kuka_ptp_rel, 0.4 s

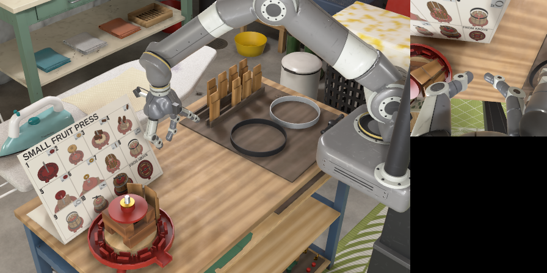R joints -37 46 -11 86 -6 58 92, 604 299 214, 0 -2 -100, 11 -99 2, 23, tips 0 -24 176, 30 125 157, 0 22 178, -30 124 157. Torso joints 931. Base. Camera -435 1197 1266, 55 -57 -61, -72 -69 0

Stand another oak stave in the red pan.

PTP_REL {A1 6.72, A2 -0.31, A3 -5.03, A4 2.85, A5 5.41, A6 -1.27, A7 6.10}
GRIP(22.6)
